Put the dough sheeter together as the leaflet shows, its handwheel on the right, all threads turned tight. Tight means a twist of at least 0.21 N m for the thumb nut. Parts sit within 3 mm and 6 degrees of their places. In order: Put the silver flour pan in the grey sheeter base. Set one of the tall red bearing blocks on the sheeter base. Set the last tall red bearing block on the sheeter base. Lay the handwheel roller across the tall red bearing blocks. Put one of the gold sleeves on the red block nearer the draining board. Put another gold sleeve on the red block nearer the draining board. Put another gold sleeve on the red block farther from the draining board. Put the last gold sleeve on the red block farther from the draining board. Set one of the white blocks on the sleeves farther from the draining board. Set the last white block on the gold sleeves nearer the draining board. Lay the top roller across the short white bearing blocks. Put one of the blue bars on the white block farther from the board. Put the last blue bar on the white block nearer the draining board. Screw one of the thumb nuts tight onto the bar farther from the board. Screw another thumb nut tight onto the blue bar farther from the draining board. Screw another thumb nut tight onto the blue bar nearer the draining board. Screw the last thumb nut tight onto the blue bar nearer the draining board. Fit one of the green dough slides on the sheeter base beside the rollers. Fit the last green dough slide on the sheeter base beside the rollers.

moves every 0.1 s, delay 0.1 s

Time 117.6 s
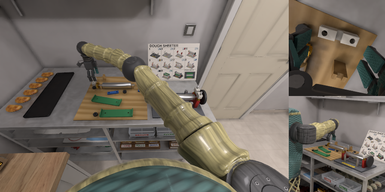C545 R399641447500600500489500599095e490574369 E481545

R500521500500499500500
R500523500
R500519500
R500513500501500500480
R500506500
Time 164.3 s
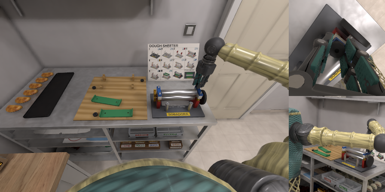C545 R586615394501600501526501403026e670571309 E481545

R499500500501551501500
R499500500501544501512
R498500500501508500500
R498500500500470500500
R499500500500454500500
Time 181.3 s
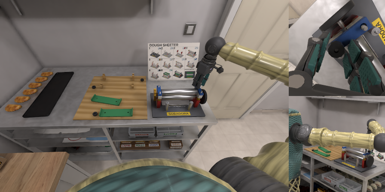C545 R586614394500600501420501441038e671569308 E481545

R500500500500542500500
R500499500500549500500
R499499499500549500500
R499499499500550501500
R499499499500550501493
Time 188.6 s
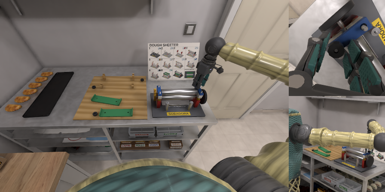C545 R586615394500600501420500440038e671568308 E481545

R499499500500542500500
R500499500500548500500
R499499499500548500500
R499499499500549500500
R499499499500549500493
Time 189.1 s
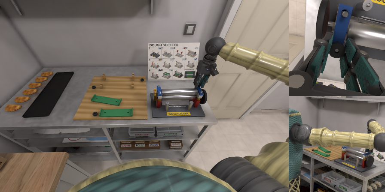C545 R586615394500600501403500523025e671568308 E481545

R499499499500549500504
R499499499500549500500e501504501
R499499499500549500500
R499499499500550500500
R499499499500549500500
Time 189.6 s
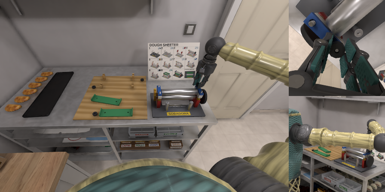C545 R586615394501600501461499592025e670569308 E481545

R499499499500549501500
R499499499500549501500
R499499499500549501500
R499499499500549500500
R499499499500549500500
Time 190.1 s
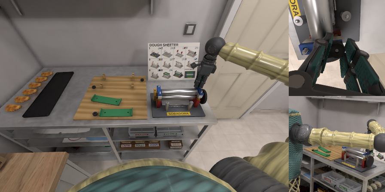C545 R586615394501600501551499586025e670569308 E481545

R499499499500549501500
R499499499500548501500
R499499499500548500500
R499499499500549500500
R499499499500549501500
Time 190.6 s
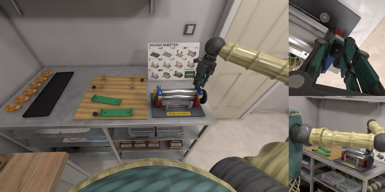C545 R586615394501600501599499511025e670569308 E481545

R499499499500549501500
R499499499500549501500
R499499499500547501500
R499499499500537501500
R499499499500525500500
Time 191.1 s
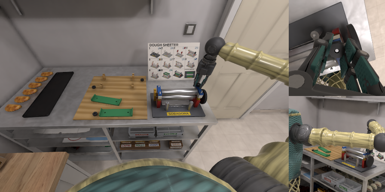C545 R586615394500600501575501433026e670569308 E481545

R499499499500513500500
hold
hold
R499499499500501500513
hold
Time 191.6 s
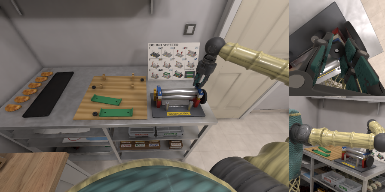C545 R586615394500600501567500426032e670569308 E481545

hold
hold
R499499500
R499492500
R498485500
R494482502500498500500
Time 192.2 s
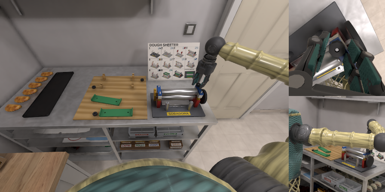C545 R586613394500600501567501425039e670568309 E481545

R488482507500495500503
R477486514500490500500
R466492521500486500500e479463530
R457496527500482500500e471458537
R451501530501479500500
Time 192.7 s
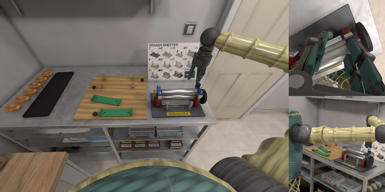C545 R574606401500600501579500438042e660550322 E481545

R449503531501478500500
R450505531500478501500
R450508532500478501500e457478540
R451510532501478501500e456486539
R451512531501478501500e455490537
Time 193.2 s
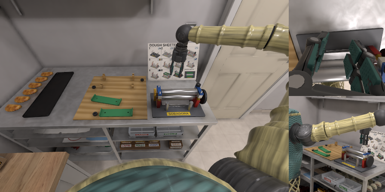C545 R547609419500600500597500476042e636534345 E481545

R451513530501478501500e454494535
R451515530501478500500e453499534
R452517530501479500500e452502532
R453520530501479501500e453507530
R454522529501479501500e453512529
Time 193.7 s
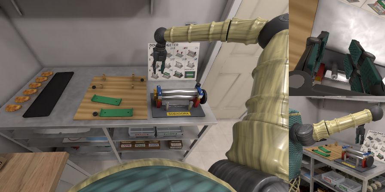C545 R521617435500600499599500517042e609533364 E481545

R456526528501480500500e453516527
R458529527501481500500e455519524
R465534523501484500500e461522520
R474535517501488501500e470521515
R485529510501493501500e482516509
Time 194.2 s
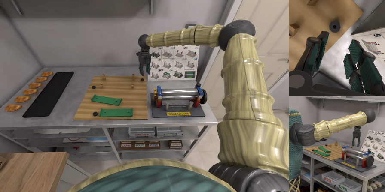C545 R499633449501600499587500549042e586544376 E481545

R494519505e492511505
R499509501501499500500
hold
R500500500501500500500
hold
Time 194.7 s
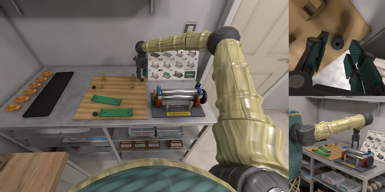C545 R496641451500600500585500553042e583546377 E481545

hold
R500503499
R500508499
R500514500
R500517500501499499500
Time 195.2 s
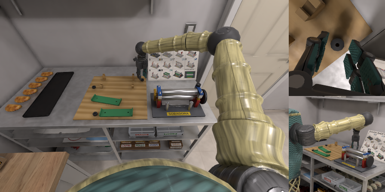C545 R496643451500600500585500553042e583548378 E481545

R500514500
R500508500500500500476
R500504499e502506501
hold
hold
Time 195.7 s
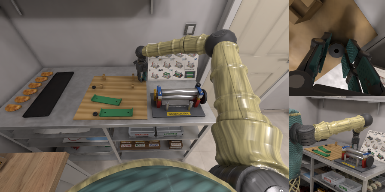C545 R496649451501600500585499553026e582550379 E481545

R500499500
R500495500
R501489499500499500500
R504483496500497500500
R509481492500493500500
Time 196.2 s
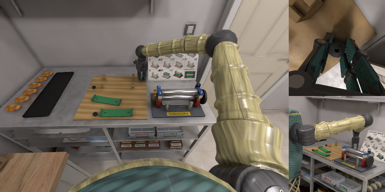C545 R496646451501600501584499554026e584548377 E481545

R515479487500488500500
R522478481500483500500e532492488
R530477475499478500500
R536476471499473500500
R541475467499469500500e551493475
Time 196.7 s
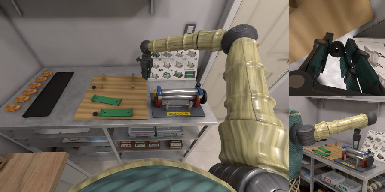C545 R508634441500600501563499578026e603542369 E481545

R544475464499467499500e555498471
R546476463499466499500e554500468
R546477462498465499500e552503466
R546478462498465499500e551508464
R546479462499465499500
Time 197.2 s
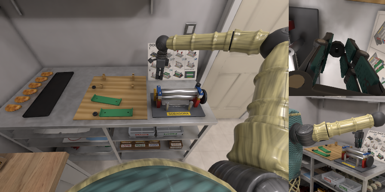C545 R533621422500600501504499600026e633543351 E481545

R547480461499464500500
R547481461499464499500
R548483461499464499500
R547484462499464499500
R547486462499465499500
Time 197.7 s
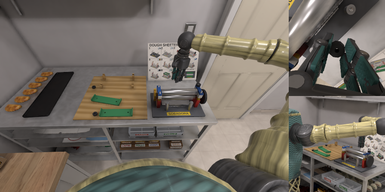C545 R559611401500600502440498580026e659554326 E481545

R545488463499466499500
R540492467499469499500
R535495472499474499500
R527500478499479499500
R520504483499484499500
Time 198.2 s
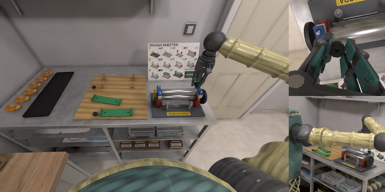C545 R581606383500600502406499535026e672573305 E481545

R513506489499490499500
R507507494499495499500
R503505497
R500501499500499500500
hold
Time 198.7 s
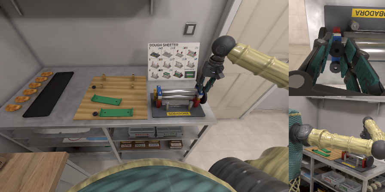C545 R587609379501600501402501522026e674578300 E481545

hold
R499500500
R500501500
R500503499
R500504499
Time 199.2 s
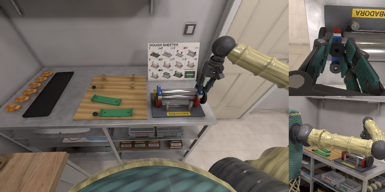C545 R587610379500600501402500522026e674578300 E481545

R499504500
R499503500
R499503500
R499504499
R499504499
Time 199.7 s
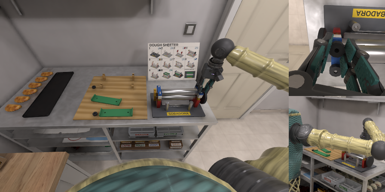C545 R587612379500600501402500522026e674579300 E481545

R500503500
R500503500
hold
hold
R499501500500522500504
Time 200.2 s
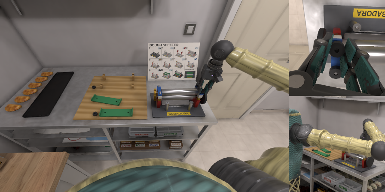C545 R587613379500600501402500522026e674579300 E481545

R499500499500544500500
R499500499500551501500
R499500499500551501500
R499500499500551500500
R499500499500552500500
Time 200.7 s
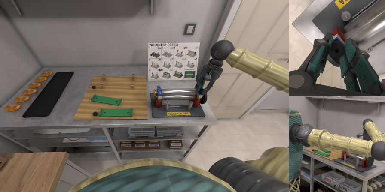C545 R587613379500600501457499590026e674579300 E481545

R499500499500552500500
R499500499500551500500
R499500499500551500500
R499500499500551500500
R499500499500552500500
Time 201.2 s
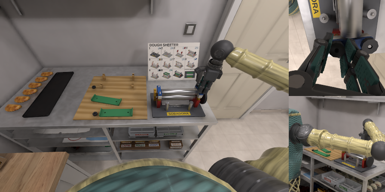C545 R587613379500600501551499586026e674579300 E481545

R499500499500552500500
R499500499500551500500
R498500499500551500500
R498500499500551500500
R498500499500551500500
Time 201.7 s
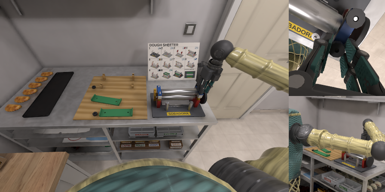C545 R587613379500600501600500506026e674579300 E481545

R498500499500551500500
R498500499500551500500
R498500499500552500500
R498500499500552501500
R498500499500551501500
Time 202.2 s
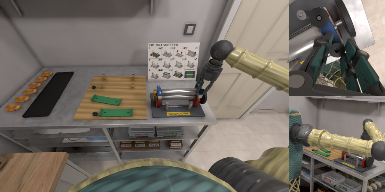C545 R587613379500600501560501420026e674579299 E481545

R498500499500551500500
R498500500500551500500
R498500500500551501500
R498500500500549500512
R499500500500517500500
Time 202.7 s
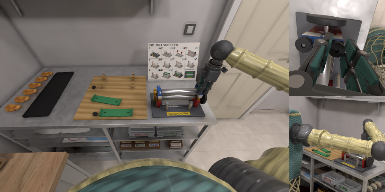C545 R587613379501600501469501405032e674579300 E481545

R499500500500476500500
R499500499500455500500
R499500499501450500500
R499499499500450500500
R500499499500451500500
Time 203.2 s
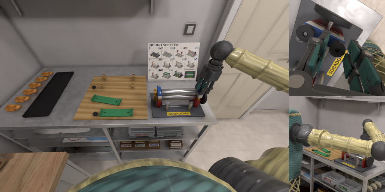C545 R586614379500600501540501408038e674579300 E481545

R500500500500451500500
R499500500500450500500
R499499499500450500500
R499499499500451499500
R500499499501451499500
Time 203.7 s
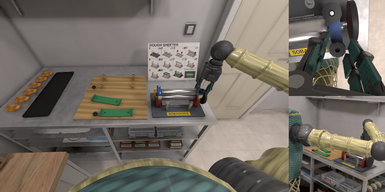C545 R587614379500600501598500479038e674579300 E481545

R500499500500450500500
R500500500500450500500
R499500500500451500500
R499499499500451500500
R499499499501451499500
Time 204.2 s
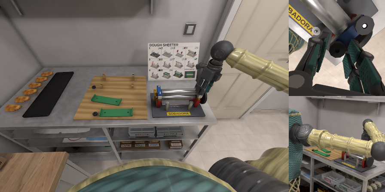C545 R587614379500600501574500567038e674580299 E481545

R499500500501450499500
R500500500500450500500
R500499500500451500500
R499499500500451500500
R499500499500450499500
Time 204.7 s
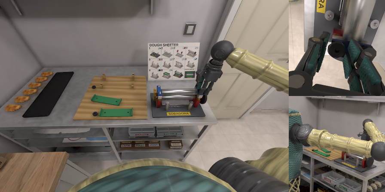C545 R587613379500600501489499599038e674580299 E481545

R499500499500450499500
R499499500500451500500
R500499500500451500500
R500500500500451500500
R499500500500451500500
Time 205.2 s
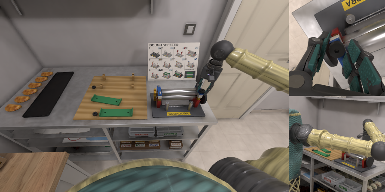C545 R587614379500600501413500549038e674580299 E481545

R499499500500450500500
R499499499501450500500
R499500499501451500500
R500500500500451499500
R500499500500454499500
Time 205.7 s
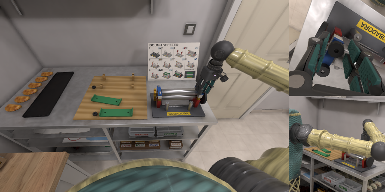C545 R587614379500600501409501458038e674580300 E481545

R499499500500471500500
hold
R499500499500499500500
hold
R499500500500504500482
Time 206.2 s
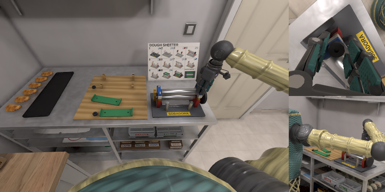C545 R587614379500600501423501436038e674580299 E481545

R500499500500521500500
R500499500500540500500
R499499499500548500500
R499499499500549500500
R499499499500550501492e501496500
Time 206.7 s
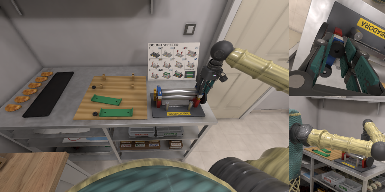C545 R587614379501600501400501499026e674580299 E481545

R499499499500550501500
R499499499500551501500
R499499499500550501500
R499499499500549501500
R499499499500549501500
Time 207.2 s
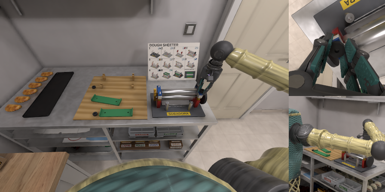C545 R587614379500600501441499581026e674579299 E481545

R499499499500550501500
R499499499500550500500
R499499499500550500500
R499499499500549500500
R499499499500549500500
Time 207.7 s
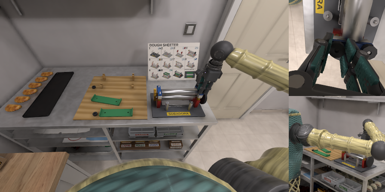C545 R587614379501600501532499595026e674579299 E481545

R499499499500550501500
R499499499500550500500
R499499499500549500500
R499499499500549501500
R499499499500550500500
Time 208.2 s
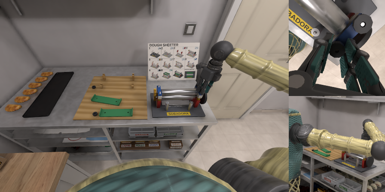C545 R587614379500600501595499530026e674579299 E481545

R499499499500550500500
R499499499500550501500
R499499499500549501500
R499499499500549501500
R499499499500550501500
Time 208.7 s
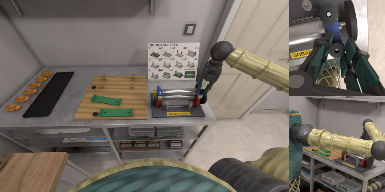C545 R587614379501600501580500440026e674579299 E481545

R499499499500550501500
R499499499500549501500
R499499499500550500500
R499499499500550500500
R499499499501549501500
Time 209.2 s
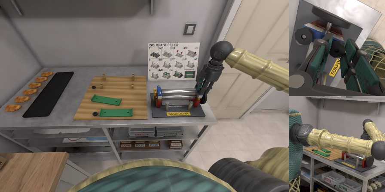C545 R587614379500600501497501400026e674579299 E481545

R499499499501537500512
R499499499500500500500
R499499500500465500500
R499500500500452500500
R500500500500450500500
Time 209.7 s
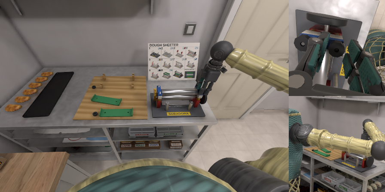C545 R587614379500600501511501401038e674579299 E481545

R500499500501450500500
R499499500501451500500
R499499499500451499500
R499500499500451499500
R499500500500450500500
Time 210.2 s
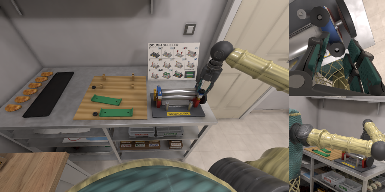C545 R587614379500600501587500451038e674579299 E481545

R500499500500450500500
R500499500500451499500
R499500499500451499500
R499500499500450500500
R499500500500450500500
